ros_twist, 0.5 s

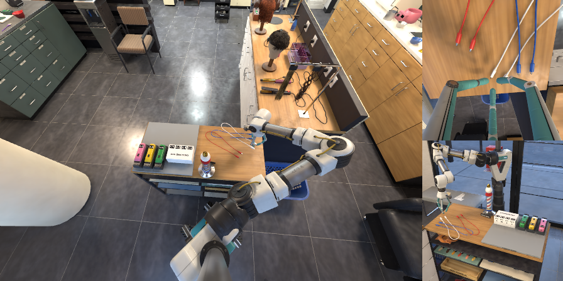R 222 -634 67, -10 -5 -99, 12 -99 3, 21, tips 0 -17 199, 15 9 200, -14 9 199. Base. Head -42 60. Camera 47 -57 1025, 37 -33 -87, -67 -74 0

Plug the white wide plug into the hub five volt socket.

twist: {linear: {x: 0.013, y: -0.065, z: -0.001}, angular: {x: 0.00, y: 0.00, z: 0.17}}
gripper: {position: 0.021}
thumb: {thumb_x: 0.000, thumb_y: 0.000, thumb_z: 0.000}
index: {index_x: 0.000, index_y: 0.000, index_z: 0.000}
middle: {middle_x: 0.000, middle_y: 0.000, middle_z: 0.000}
cmd_vel: {linear: {x: 0.000, y: 0.000}, angular: {z: 0.000}}
head: {pan: 0.00, tilt: 0.00}
